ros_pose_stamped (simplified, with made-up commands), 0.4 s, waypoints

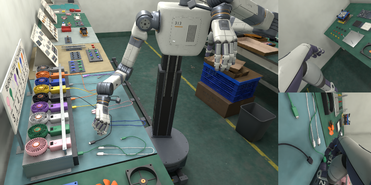R 519 -466 62, 31 -53 -79, 86 51 0, 13, tips 18 27 106, 18 67 108, 6 43 74, -10 40 66, -21 39 59. L 607 -15 498, 0 0 -100, -100 0 0, 96, tips 15 12 123, 21 -106 124, 4 -106 125, -13 -107 122, -28 -104 102. Base. Camera 1285 -321 791, -84 6 -54, 4 100 5
right_pose: {position: {x: 0.5191, y: -0.4665, z: 0.0623}, orientation: {x: 0.470, y: 0.821, z: -0.160, w: 0.281}}
right_gripper: {position: 0.0130}
right_thumb: {thumb_x: 0.0178, thumb_y: 0.0270, thumb_z: 0.1059}
right_index: {index_x: 0.0178, index_y: 0.0668, index_z: 0.1076}
right_middle: {middle_x: 0.0063, middle_y: 0.0432, middle_z: 0.0743}
right_ring: {ring_x: -0.0096, ring_y: 0.0405, ring_z: 0.0657}
right_little: {little_x: -0.0215, little_y: 0.0391, little_z: 0.0591}
left_pose: {position: {x: 0.6071, y: -0.0153, z: 0.4975}, orientation: {x: 0.707, y: -0.707, z: 0.000, w: 0.001}}
left_gripper: {position: 0.0960}
left_thumb: {thumb_x: 0.0151, thumb_y: 0.0120, thumb_z: 0.1231}
left_index: {index_x: 0.0211, index_y: -0.1057, index_z: 0.1242}
left_middle: {middle_x: 0.0040, middle_y: -0.1062, middle_z: 0.1253}
left_ring: {ring_x: -0.0125, ring_y: -0.1069, ring_z: 0.1216}
left_little: {little_x: -0.0281, little_y: -0.1044, little_z: 0.1022}
base: {forward: 0.0000, left: 0.0000, turn_left: 0.000}

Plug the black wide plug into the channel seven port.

right_pose: {position: {x: 0.5253, y: -0.4800, z: -0.0039}, orientation: {x: 0.472, y: 0.826, z: -0.154, w: 0.266}}
right_thumb: {thumb_x: 0.0177, thumb_y: 0.0269, thumb_z: 0.1059}
right_middle: {middle_x: 0.0063, middle_y: 0.0432, middle_z: 0.0744}
right_ring: {ring_x: -0.0097, ring_y: 0.0406, ring_z: 0.0650}
right_little: {little_x: -0.0210, little_y: 0.0392, little_z: 0.0588}
left_pose: {position: {x: 0.6069, y: -0.0155, z: 0.4974}, orientation: {x: 0.707, y: -0.707, z: 0.000, w: 0.000}}
base: {forward: -0.0001, left: 0.0000, turn_left: 0.000}
